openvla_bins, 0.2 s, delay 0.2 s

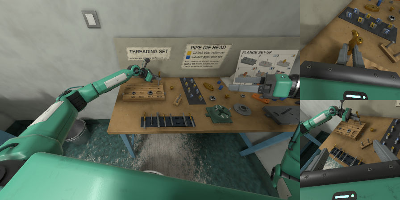R 334 -64 388, -68 -16 71, 72 -34 61, 110. L 66 -166 759, 82 11 56, 35 68 -64, 13. Base. Head 9 47. Camera 1412, 0 -68 -73

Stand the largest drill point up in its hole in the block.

128 128 128 128 128 128 255 128 130 131 128 127 129 1 128 128 128 128 128
